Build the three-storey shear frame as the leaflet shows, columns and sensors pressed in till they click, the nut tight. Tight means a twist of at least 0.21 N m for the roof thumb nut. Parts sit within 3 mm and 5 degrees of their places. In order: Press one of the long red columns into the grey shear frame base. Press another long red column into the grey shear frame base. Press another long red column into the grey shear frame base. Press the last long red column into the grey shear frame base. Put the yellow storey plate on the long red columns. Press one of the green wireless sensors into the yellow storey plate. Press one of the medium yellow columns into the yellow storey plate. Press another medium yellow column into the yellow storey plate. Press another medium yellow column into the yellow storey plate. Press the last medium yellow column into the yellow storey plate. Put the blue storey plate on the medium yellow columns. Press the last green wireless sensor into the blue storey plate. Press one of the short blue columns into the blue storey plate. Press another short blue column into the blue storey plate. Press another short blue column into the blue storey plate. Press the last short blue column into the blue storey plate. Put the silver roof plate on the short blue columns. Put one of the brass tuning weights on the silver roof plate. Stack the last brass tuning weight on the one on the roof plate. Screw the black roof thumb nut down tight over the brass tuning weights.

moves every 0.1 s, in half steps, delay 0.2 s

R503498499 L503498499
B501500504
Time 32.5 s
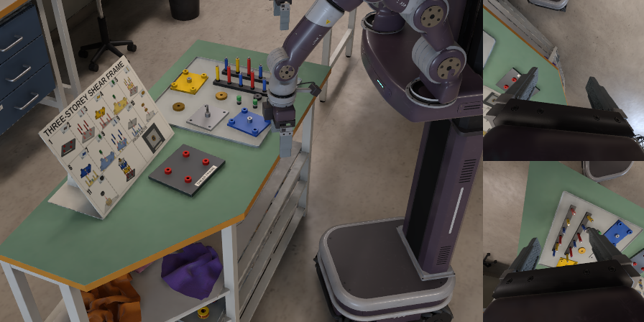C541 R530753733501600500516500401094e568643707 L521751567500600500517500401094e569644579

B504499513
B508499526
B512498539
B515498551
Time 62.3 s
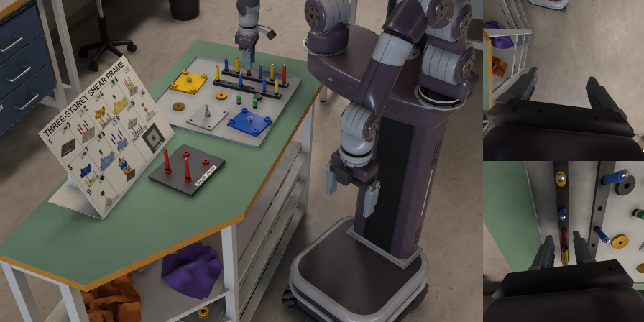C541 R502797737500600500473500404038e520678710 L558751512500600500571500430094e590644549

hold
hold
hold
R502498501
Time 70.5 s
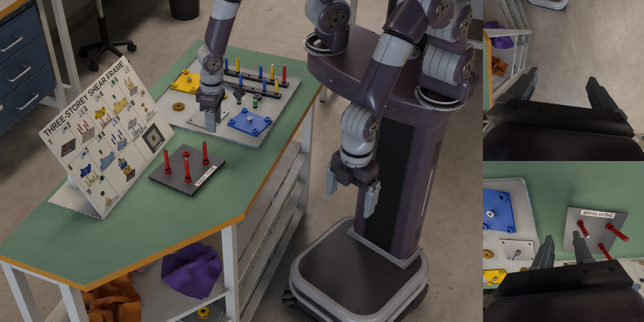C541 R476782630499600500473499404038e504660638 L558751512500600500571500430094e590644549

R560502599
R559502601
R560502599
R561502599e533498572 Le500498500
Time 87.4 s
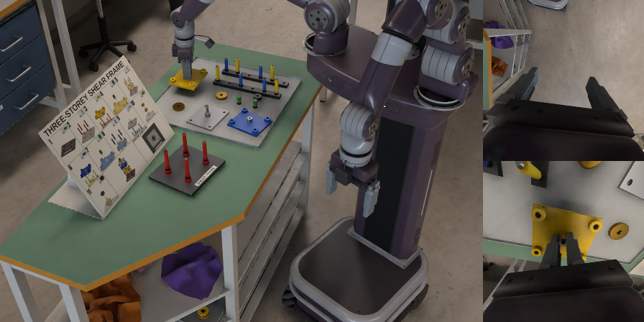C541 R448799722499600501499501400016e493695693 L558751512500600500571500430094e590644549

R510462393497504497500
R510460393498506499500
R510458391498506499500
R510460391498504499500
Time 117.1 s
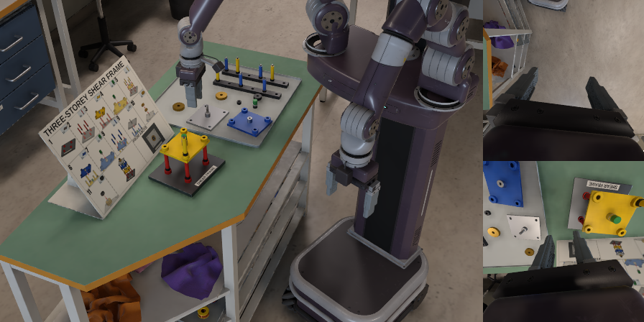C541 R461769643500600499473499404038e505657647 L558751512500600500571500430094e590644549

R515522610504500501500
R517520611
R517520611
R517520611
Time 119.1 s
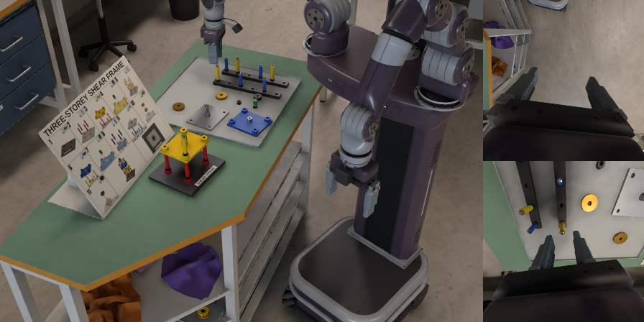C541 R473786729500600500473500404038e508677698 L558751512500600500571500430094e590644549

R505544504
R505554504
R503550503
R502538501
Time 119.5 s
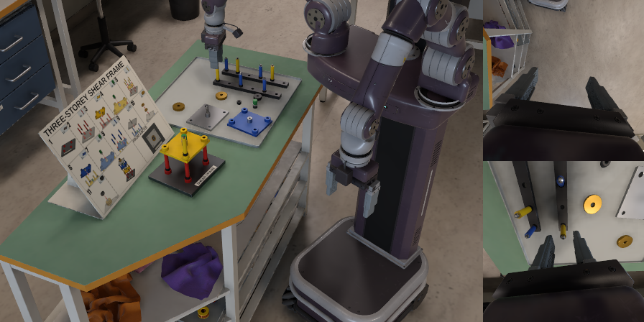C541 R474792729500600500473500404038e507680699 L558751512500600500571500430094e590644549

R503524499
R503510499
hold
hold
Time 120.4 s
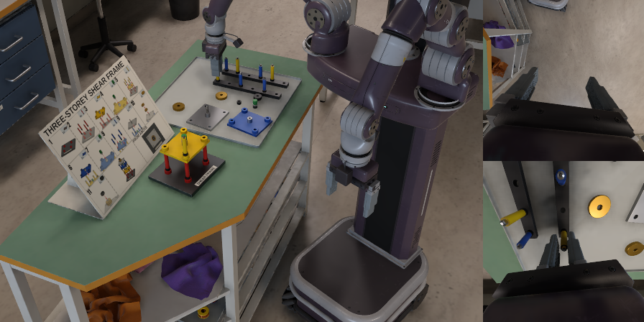C541 R474800729500600500473500404011e505688700 L558751512500600500571500430094e590644549

hold
hold
hold
R503496499
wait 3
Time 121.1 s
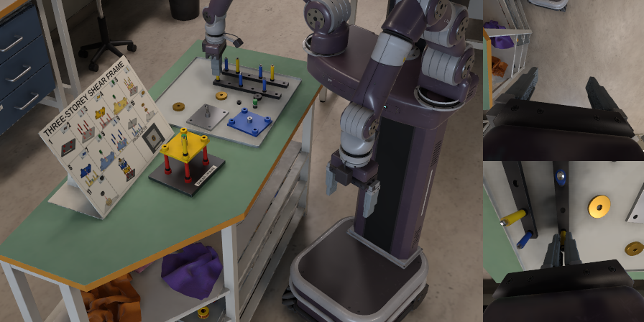C541 R474800729500600500473500404011e505688700 L558751512500600500571500430094e590644549

R501474496
R499452487
R491450454
R483462419
R476468402
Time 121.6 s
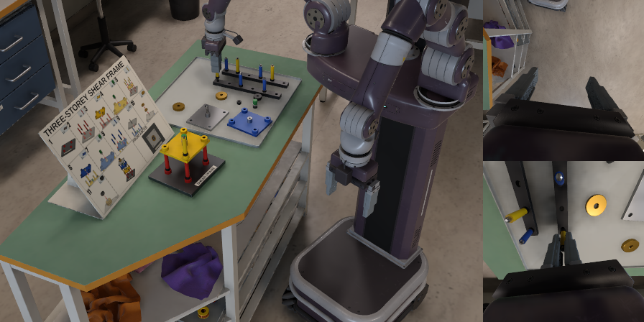C541 R473795728500600500473500404011e506683699 L558751512500600500571500430094e590644549

R474472397
R474472397
R475472395
R475470395
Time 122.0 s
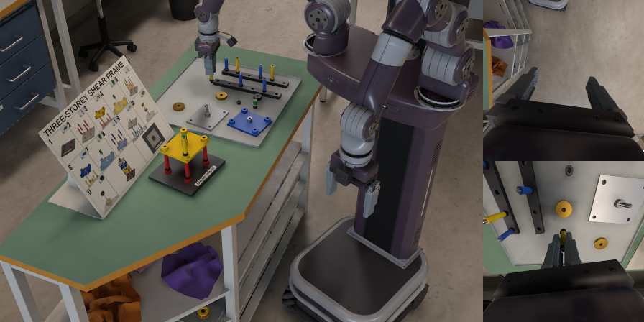C541 R468788710500600501473501404011e503674687 L558751512500600500571500430094e590644549

R477470396
R477470396
R475470395
R475470395
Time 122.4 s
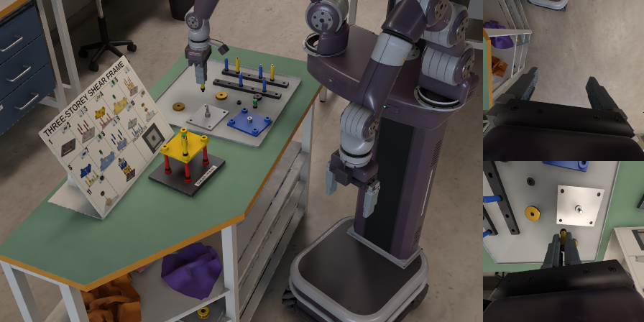C541 R462782688500600501473501404011e501668674 L558751512500600500571500430094e590644549

R475470395
R475470395
R475470395
R475470395
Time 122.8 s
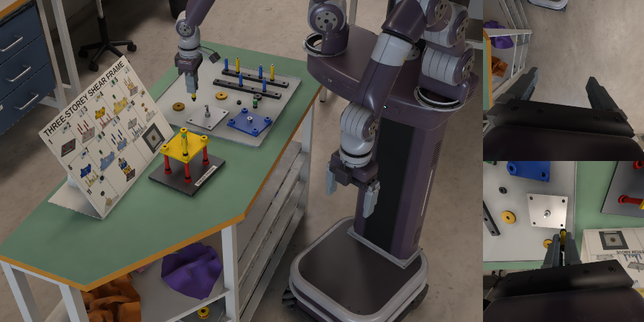C541 R456777666500600501473501404011e500665661 L558751512500600500571500430094e590643549

R476474397
R475476395
R475480393
R475488393
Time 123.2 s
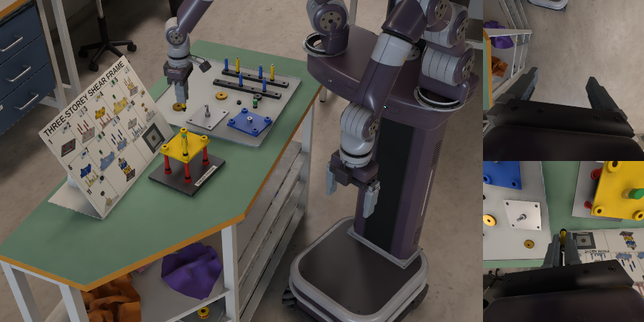C541 R450771645500600501473501404011e499663649 L558751512500600500571500430094e590643549

R475492393
R477496400
R479496411
R484498432
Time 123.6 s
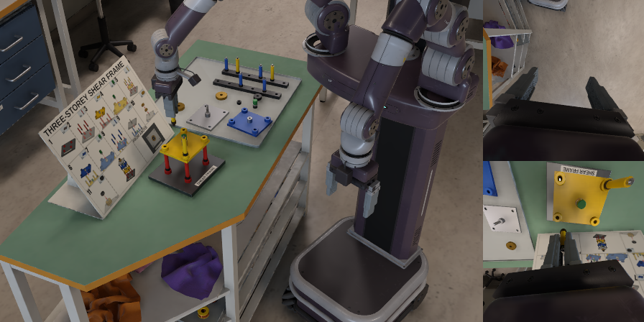C541 R444768623500600501473501404011e496667637 L558751512500600500571500430094e590643549

R491498456
R496498477
hold
hold
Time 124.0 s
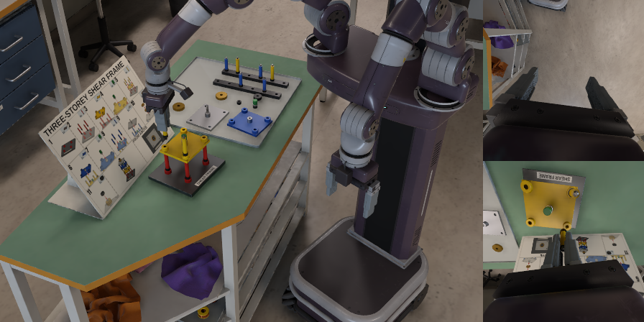C541 R440768608500600501473501404011e494672629 L558751512500600500571500430094e590643549

hold
hold
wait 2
R500510500
R500522500
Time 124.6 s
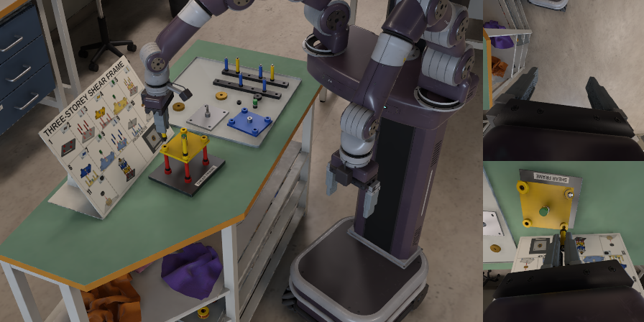C541 R440768607500600500473500404011e494672628 L558751512500600500571500430094e590643549

R500524500
R502518501
R502514501
R504514501
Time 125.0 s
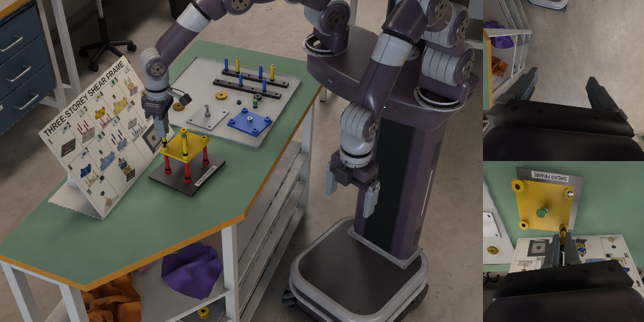C541 R439772607500600500473500404011e493675628 L558751512500600500571500430094e590643549

R504510501
hold
hold
hold
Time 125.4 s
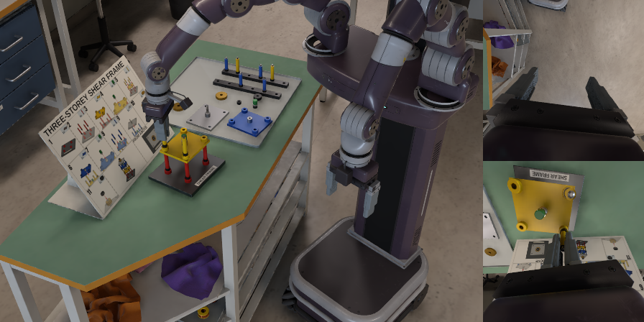C541 R439775607500600500473500404011e492677628 L558751512500600500571500430094e590643549

hold
R502510501
R503520499
hold
R504518501
R504510501
R504502501
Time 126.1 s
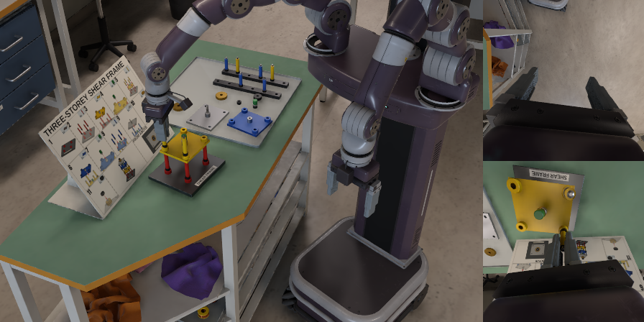C541 R439775607499600500473500404011e492678627 L559751512500600500571500430094e590643549

R504496501
R504490501
hold
R504490500
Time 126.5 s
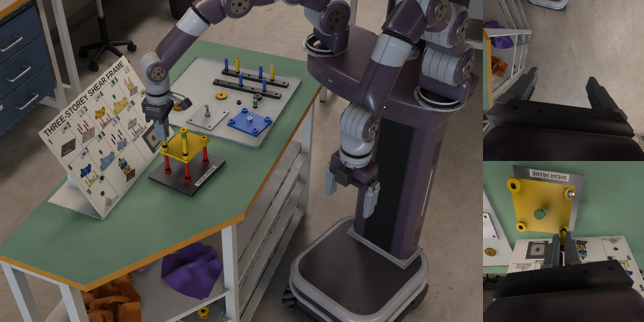C541 R439775607500600500473500404011e492677628 L558751512500600500571500430094e590644549

hold
hold
hold
hold
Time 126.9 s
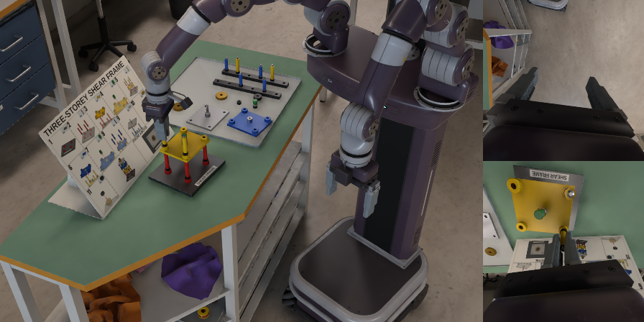C541 R439775607499600501473500404011e493676628 L558751512500600500571500430094e590643549

hold
R504498501
R504502501499500497527
hold
R502500501
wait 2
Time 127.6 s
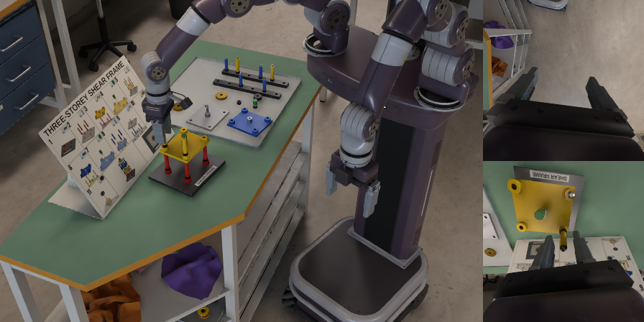C541 R440775607500600500473500404038e492677628 L558751512500600500571500430094e590643549

hold
R504474501
R505448504
R518434521
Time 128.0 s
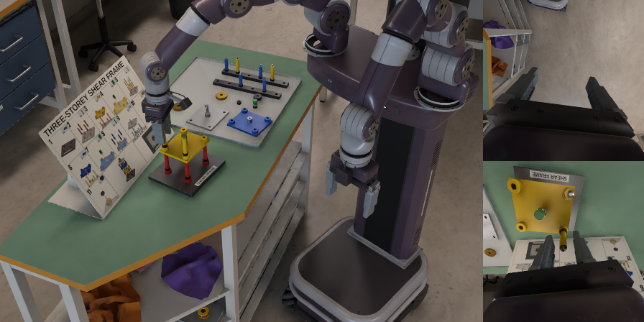C541 R440775607501600500473500404038e492677628 L558751512500600500571500430094e590643549

R534440547
R547464569500500500500
R556492585
R562512593
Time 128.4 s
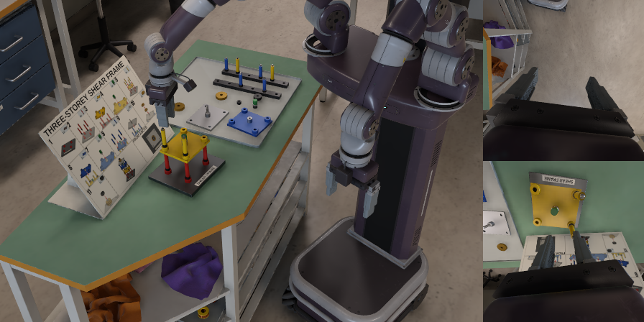C541 R444763613499600500473499404038e497667631 L558751512500600500571500430094e590643549

R564518594
R562518593
R562518593
R564520594
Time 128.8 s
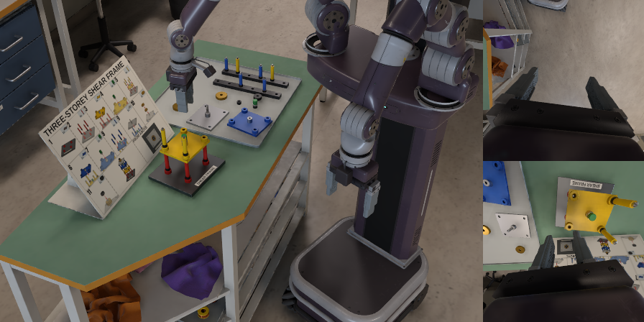C541 R457765632499600499473499404038e504658641 L558751512500600500571500430094e590643549

R564520594
R562518593
R564518594
R564520594
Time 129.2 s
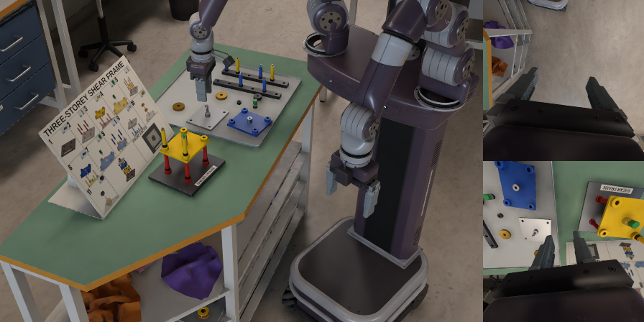C541 R470769651500600499473499404038e509654651 L558751512500600500571500430094e590643549

R564520594
R564520594
R564518594
R564518594
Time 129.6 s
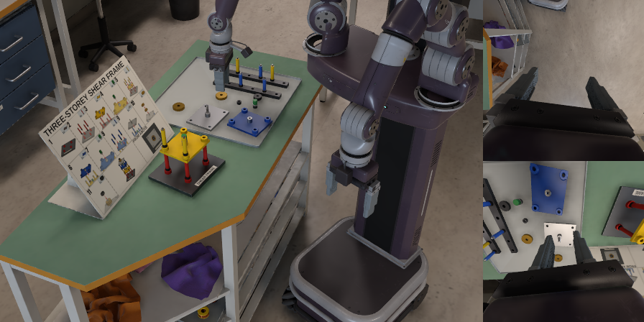C541 R483773670500600499473498404038e513654662 L558751512500600500571500430094e590644549

R564520594
R564520594
R564518594504500500500
R565518594
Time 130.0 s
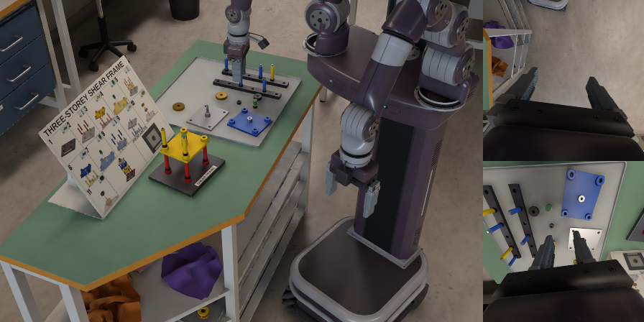C541 R496778689500600498473498404038e518655675 L558751512500600500571500430094e590644549

R565520594
R564520592
R564518592
R560516586
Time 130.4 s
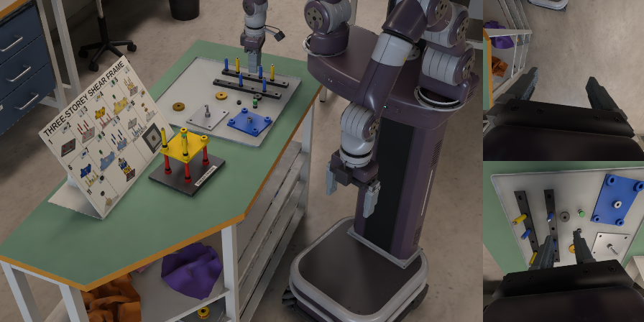C541 R509782708499600499473499404038e524658689 L558751512500600500571500430094e590644549

R553514577
R540512559
R528508540
R516502521
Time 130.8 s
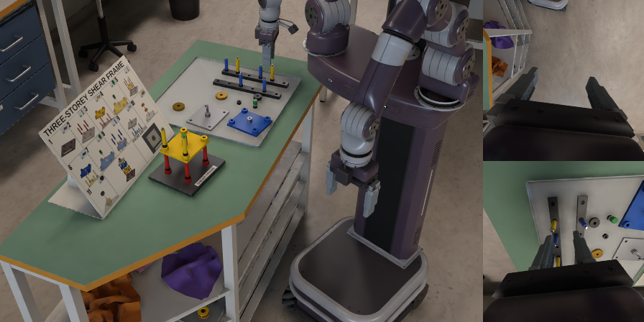C541 R520785725499600499473499404038e532663700 L558751512500600500571500430094e590644549

R508500507
hold
hold
hold
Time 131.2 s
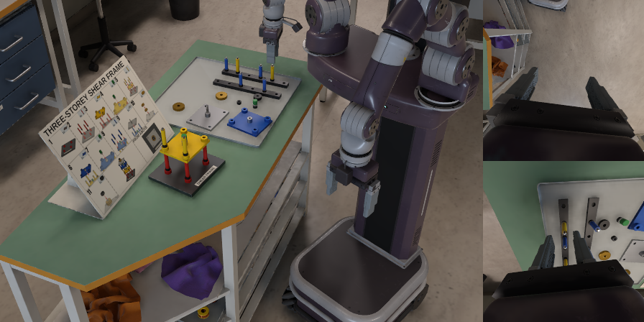C541 R523786728500600500473499404038e534665703 L558751512500600500571500430094e590644549

hold
R501520498500502500500
R500544496
R500554496
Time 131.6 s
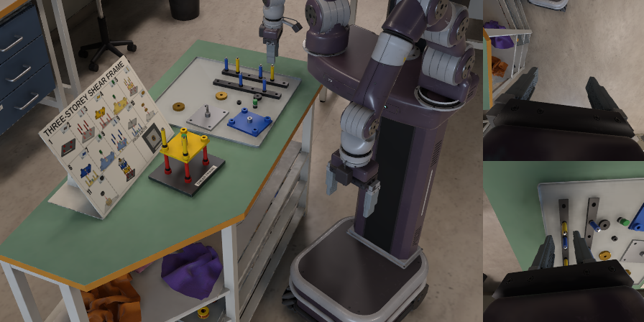C541 R523787729500600500473500404038e534665703 L558751512500600500571500430094e590644549

R501550498
R503536499
R503522499
R503510499
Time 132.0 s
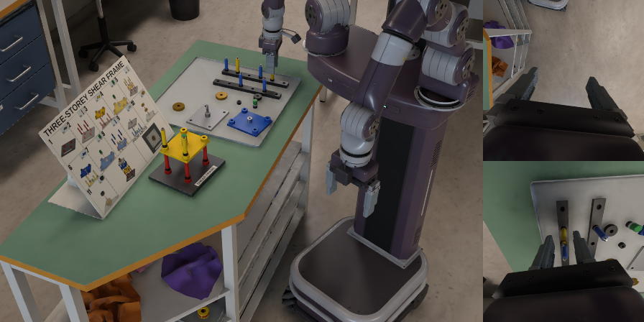C541 R522798728500600499473499404038e532673707 L558751512500600500571500430094e590644549

hold
hold
R501498498500500500462
hold
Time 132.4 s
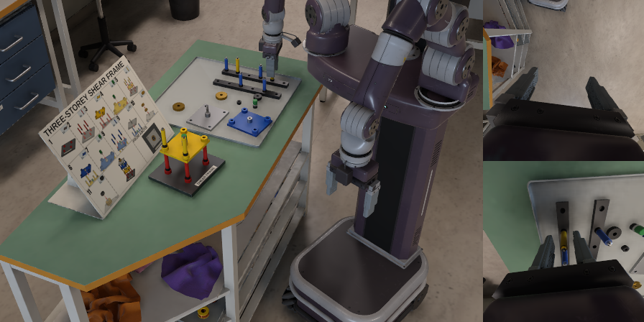C541 R523800728500600500473500404038e531676708 L558751512500600500571500430094e590644549

hold
R502498501
hold
hold
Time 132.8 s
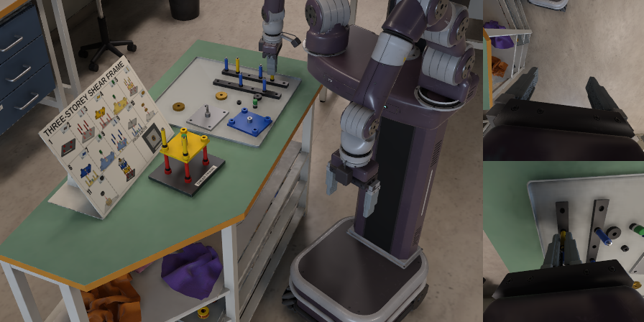C541 R522800728500600500473500404011e531676708 L558751512500600500571500430094e590644549

hold
R501474498
R500448496
R491426478
R481420454
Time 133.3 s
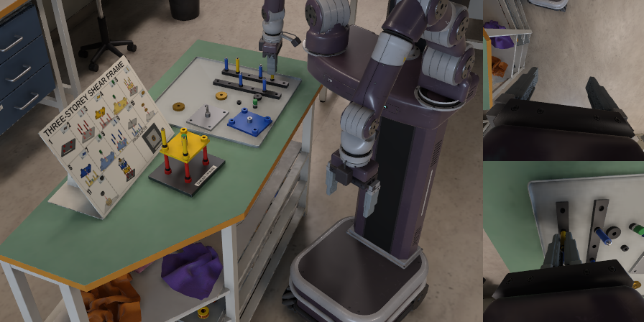C541 R522798728500600500473500404011e532674708 L558751512500600500571500430094e590644549

R470428431
R462446413
R455464402
R454478400
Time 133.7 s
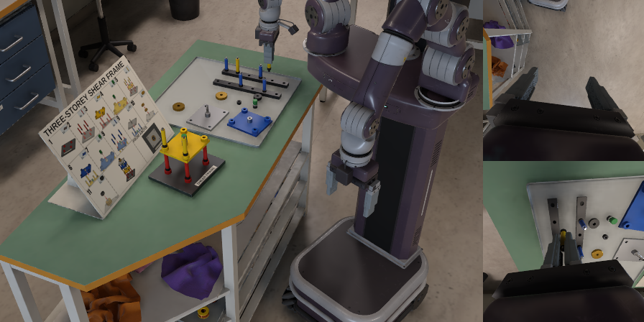C541 R518783720500600501473501404011e531660697 L558751512500600500571500430094e590644549

R453484397
R453486397
R453486397497498501500
R453488397
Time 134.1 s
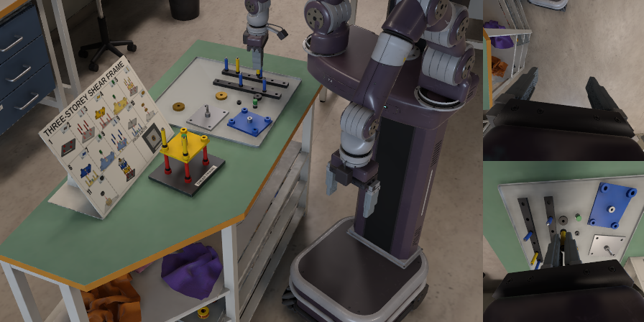C541 R508777700501600501473501404011e525654683 L558751512500600500571500430094e590644549

R453488395
R455488396
R455486396
R454486398
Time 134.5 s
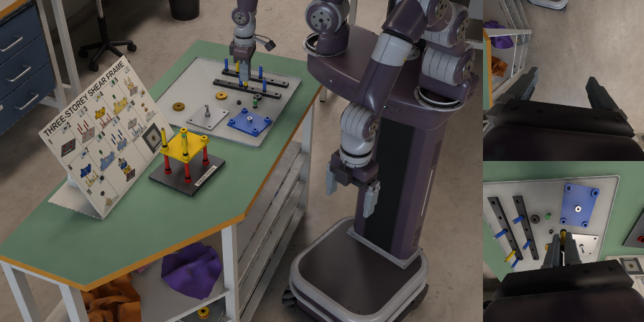C541 R498775679501600502473502404011e519651669 L558751512500600500571500430094e590644549

R453486397
R455488396
R454488398
R455486396
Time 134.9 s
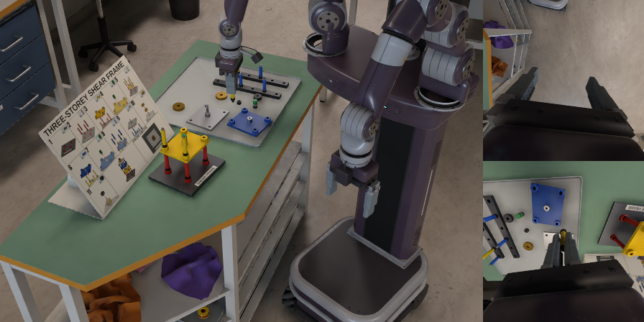C541 R488772658501600502473502404011e515651656 L558751512500600500571500430094e590644549

R455486396496500500500
R454488398
R456490405
R463492416
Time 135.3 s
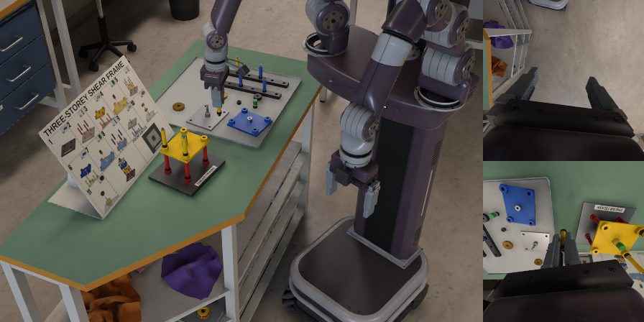C541 R477770637500600501473501404011e512652644 L558751512500600500571500430094e590643549

R473496435
R482498457
R491498478
hold
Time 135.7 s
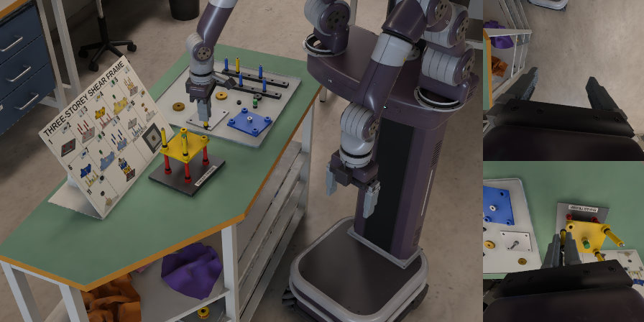C541 R469769619501600501473501404011e508656635 L558751512500600500571500430094e590643549

hold
hold
hold
hold
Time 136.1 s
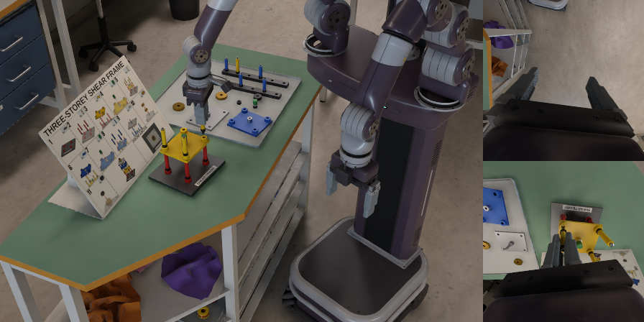C541 R467769617500600500473500404011e508657633 L558751512500600500571500430094e590643549

hold
R502508501
R503520503
R503520503
R500514500
R500514500
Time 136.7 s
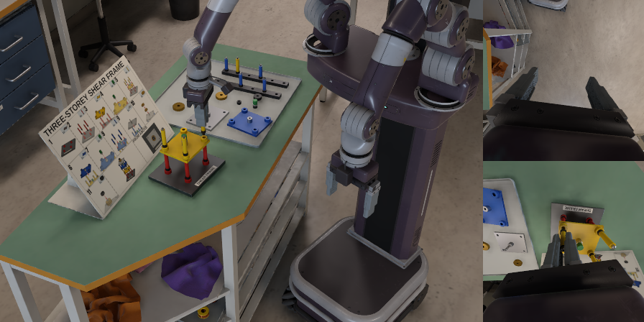C541 R468771617501600500473500404011e507658633 L558751512500600500571500430094e590643549

R502516501
R502510501
R502502501
hold
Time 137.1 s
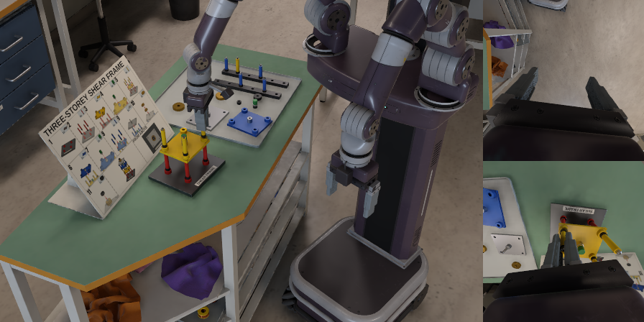C541 R467775617501600500473500404011e505661632 L558751512500600500571500430094e590643549

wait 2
R502512501
R502520501
R502522501
hold
R499512502
